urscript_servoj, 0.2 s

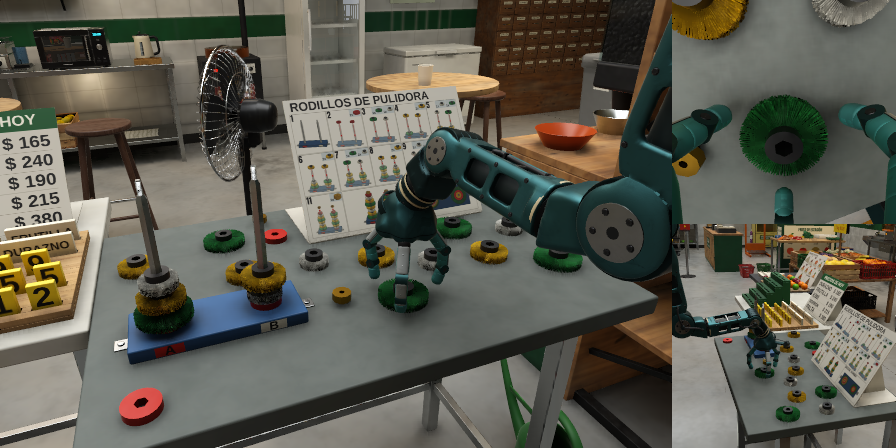R joints 16 1 95 17 -60 154, 444 -78 31, 0 0 -100, -99 -11 0, 102, tips 0 -58 153, 53 30 153, -51 30 152. Torso joints 834. Base. Camera 20 446 452, 68 -60 -42, -67 -74 -2
servoj([0.2826, 0.0225, 1.6552, 0.2903, -1.0393, 2.6809])
rq_move(79)
set_thumb([0.000, -0.058, 0.153])
set_index([0.053, 0.030, 0.153])
set_middle([-0.051, 0.030, 0.152])
set_torso([0.834])
set_base([0.000, 0.000, 0.0000])

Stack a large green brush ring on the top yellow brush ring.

servoj([0.2829, 0.0230, 1.6042, 0.3002, -0.9883, 2.6620])
rq_move(106)
set_thumb([0.000, -0.053, 0.153])
set_index([0.043, 0.025, 0.153])
set_middle([-0.040, 0.024, 0.152])
set_base([0.000, 0.000, -0.0001])
